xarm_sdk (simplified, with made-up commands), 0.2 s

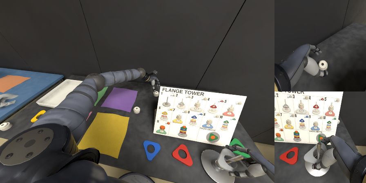R 404 -255 104, -6 52 -85, 100 6 -4, 78, tips 14 -2 125, 23 95 125, 5 86 126, -10 43 56, -22 42 51. L 729 200 85, 0 -47 -88, -100 0 0, 71, tips 15 -4 125, 23 -90 125, 6 -90 125, -10 -40 66, -21 -39 60. Base. Head 30 42. Camera 123 42 586, 64 37 -67, 50 -87 0
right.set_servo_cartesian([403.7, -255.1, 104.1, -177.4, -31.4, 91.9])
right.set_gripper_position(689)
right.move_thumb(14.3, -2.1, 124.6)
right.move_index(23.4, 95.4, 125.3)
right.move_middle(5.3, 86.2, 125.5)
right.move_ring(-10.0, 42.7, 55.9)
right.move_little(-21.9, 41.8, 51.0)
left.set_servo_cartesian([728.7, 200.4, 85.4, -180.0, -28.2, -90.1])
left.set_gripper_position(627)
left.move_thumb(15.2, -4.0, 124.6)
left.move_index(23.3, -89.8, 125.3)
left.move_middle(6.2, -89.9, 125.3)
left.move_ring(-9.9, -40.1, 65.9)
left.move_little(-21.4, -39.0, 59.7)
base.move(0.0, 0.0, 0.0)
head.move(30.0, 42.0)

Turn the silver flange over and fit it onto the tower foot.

right.set_servo_cartesian([403.5, -255.2, 85.6, -177.4, -31.3, 92.0])
right.set_gripper_position(556)
right.move_thumb(17.3, 29.1, 124.7)
right.move_index(19.6, 72.7, 126.0)
right.move_middle(8.0, 76.3, 124.5)
right.move_ring(-10.3, 42.1, 56.1)
right.move_little(-21.4, 41.5, 51.0)
left.set_servo_cartesian([728.5, 200.5, 85.5, -180.0, -28.2, -90.1])
left.set_gripper_position(624)
left.move_thumb(15.2, -3.9, 124.5)
left.move_index(23.3, -90.1, 125.5)
left.move_middle(6.2, -90.1, 125.3)
left.move_ring(-10.0, -40.3, 65.1)
left.move_little(-21.4, -39.0, 59.0)
